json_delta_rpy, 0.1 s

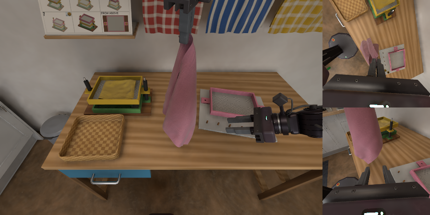R 430 -249 182, 34 77 -54, 91 -41 0, 36. L 476 -58 466, 17 -5 -98, 85 -49 17, 2. Base. Head 0 47. Camera 134 -3 595, 68 0 -73, 0 -100 0

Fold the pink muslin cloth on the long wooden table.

{"right": {"position": {"x": -0.5, "y": 2.8, "z": -0.3}, "rotation": {"roll": 0.3, "pitch": -0.3, "yaw": -0.4}}, "left": {"position": {"x": 1.1, "y": 1.2, "z": 0.2}, "rotation": {"roll": 0.8, "pitch": -0.2, "yaw": -3.0}, "grip": 0.00}}
